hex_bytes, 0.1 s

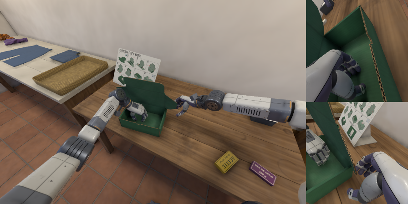R 133 509 448, -49 86 -9, -26 -5 96, 44, tips 15 18 124, 21 78 126, 4 76 125, -12 76 121, -28 78 109. L -91 622 471, 0 100 4, -100 0 5, 30, tips 15 -24 124, 21 -69 125, 4 -69 125, -13 -69 122, -27 -72 109. Base. Head -7 45. Camera 639, 0 70 71, 100 0 0

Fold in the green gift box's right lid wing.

82E7D482F7B17D67FF8D7800800800800800800800800800800800800800800800800800800800800800AA5800800800800800800800800800800800800800800800800800800800800
